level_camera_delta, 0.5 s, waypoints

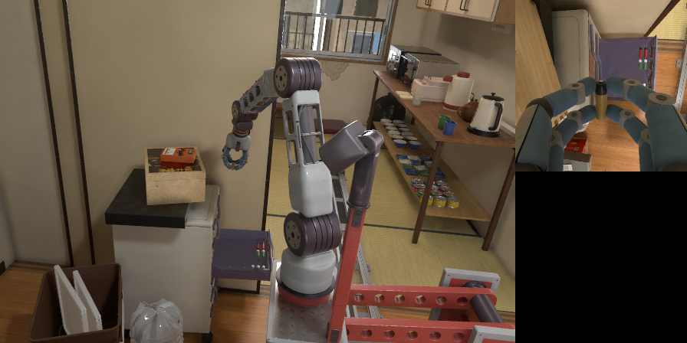R -50 652 1519, -13 95 28, 99 13 2, 9, tips 18 -12 146, 18 13 146, -18 12 146, -18 -13 146. Base. Camera 1469, 3 41 91, 100 -7 0

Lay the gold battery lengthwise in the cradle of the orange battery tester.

R321409501493499506491t500506497i500490496m500490496r500509496 B500500500
